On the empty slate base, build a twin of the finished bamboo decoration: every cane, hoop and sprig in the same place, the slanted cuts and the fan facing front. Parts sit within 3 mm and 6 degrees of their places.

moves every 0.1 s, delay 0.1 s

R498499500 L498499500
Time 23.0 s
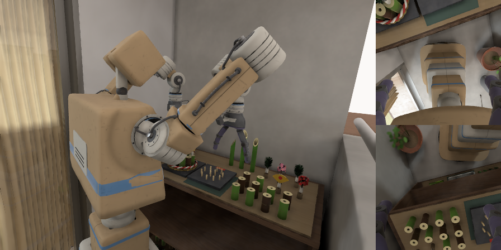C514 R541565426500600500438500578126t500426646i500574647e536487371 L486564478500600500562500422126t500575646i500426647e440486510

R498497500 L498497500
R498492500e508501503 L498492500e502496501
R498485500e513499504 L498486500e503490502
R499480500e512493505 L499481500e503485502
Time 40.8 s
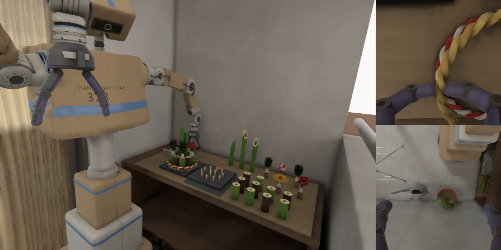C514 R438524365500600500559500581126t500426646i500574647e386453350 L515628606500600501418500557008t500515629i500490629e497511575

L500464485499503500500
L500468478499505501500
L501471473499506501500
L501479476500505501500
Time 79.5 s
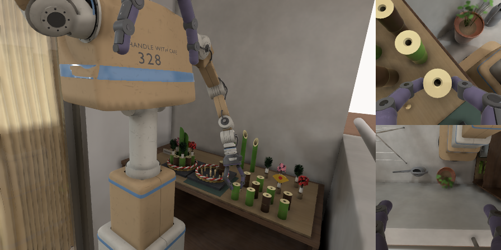C514 R490492331500600500559500581126t500426646i500574647e439421316 L562623470515588455406500467031t500523647i500476647e537515530

L499487500t500492497i500513496
L498476500t500491497i500514496
L498466501
L499459502
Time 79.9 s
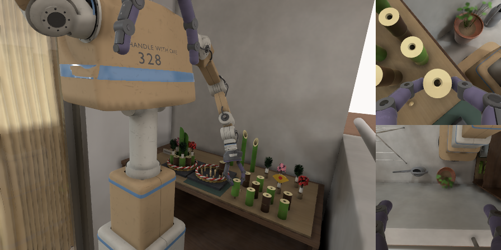C514 R490492331500600500559500581126t500426646i500574647e439421316 L561616470515588456406500467029t500523646i500477646e538511533

L497458508
L494459517
L491466530
L488473540
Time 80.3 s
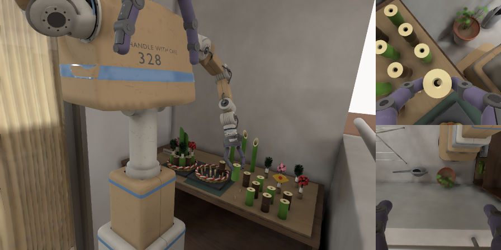C514 R490492331500600500559500581126t500426646i500574647e439421316 L560599475515588456406500467029t500523646i500477646e543495540

L487479546
L486483549
L486490549
L486497551
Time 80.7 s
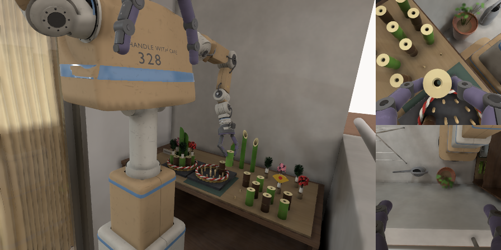C514 R490492331500600500559500581126t500426646i500574647e439421316 L556591495515588456406499467029t500523646i500477646e550476541

L486502552
L485505551
L486508547500500499500
L487510545
